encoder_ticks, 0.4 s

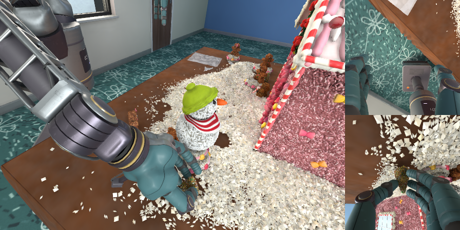R joints 76 64 40 44 -10 48 -160, 647 -954 845, 60 7 -79, -5 100 5, 27, tips 0 -28 232, 37 24 234, 0 27 235, -37 25 234. L joints -17 33 -25 91 -8 58 90, 715 266 1083, 0 0 -100, 0 -100 0, 202, tips 0 120 232, 37 -117 234, 0 -117 234, -37 -117 234. Torso joints 110. Camera 529 -1196 1307, 17 76 -62, 98 -17 6
2914,2774,2507,2545,1932,2599,229,27,0,-28,232,37,24,234,0,27,235,-37,25,234,1856,2420,1766,3081,1955,2703,3075,202,0,120,232,37,-117,234,0,-117,234,-37,-117,234,110

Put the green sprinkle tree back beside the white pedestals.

2917,2770,2507,2558,1933,2584,231,12,0,-24,231,37,23,233,0,24,234,-37,24,234,1856,2421,1767,3079,1955,2705,3075,202,0,120,232,37,-117,234,0,-117,234,-37,-117,234,110
